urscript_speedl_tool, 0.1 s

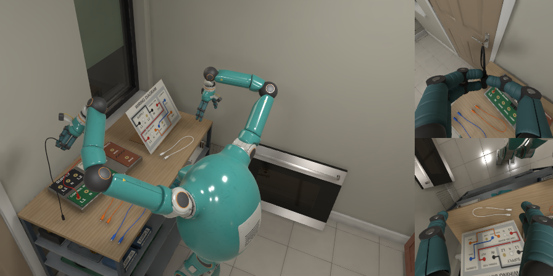R 70 1057 1475, 0 100 0, -61 0 -79, 126, tips 0 -75 146, 12 74 147, -12 74 147. L -531 910 1001, -69 70 -18, -24 0 97, 5, tips 0 12 130, 12 -9 130, -12 -10 131. Base. Camera 1386, 4 64 76, 100 -7 0

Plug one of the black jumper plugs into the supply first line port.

speedl(in_tool([0.000, 0.000, 0.000, 0.00, 0.00, 0.00]), a=5) # right
rq_move(0) # right
set_thumb([0.000, 0.000, 0.000]) # right
set_index([0.000, 0.000, 0.000]) # right
set_middle([0.000, 0.000, 0.000]) # right
speedl(in_tool([0.000, 0.000, 0.000, 0.00, 0.00, 0.00]), a=5) # left
rq_move(255) # left
set_thumb([0.000, 0.000, 0.000]) # left
set_index([0.000, 0.000, 0.000]) # left
set_middle([0.000, 0.000, 0.000]) # left
set_base([0.000, 0.000, 0.00])
